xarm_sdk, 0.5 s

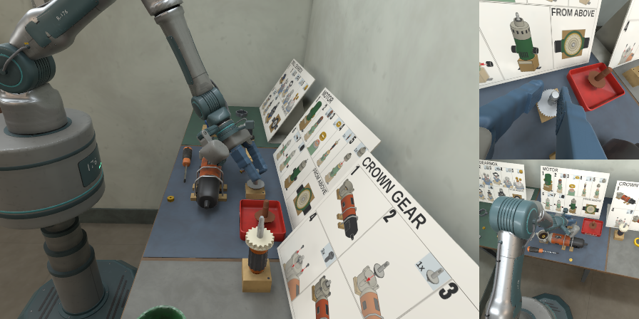R 681 -132 69, 56 -42 -71, -59 -81 0, 28. Base. Camera 586 -845 513, 6 87 -48, 100 -4 4
arm.set_servo_cartesian([680.7, -132.2, 68.8, 179.6, -44.7, -36.1])
arm.set_gripper_position(263)
base.move(0.0, 0.0, 0.0)

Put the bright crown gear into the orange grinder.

arm.set_servo_cartesian([681.6, -131.4, 65.6, 179.7, -44.7, -36.1])
arm.set_gripper_position(0)
base.move(0.1, -0.2, 0.0)
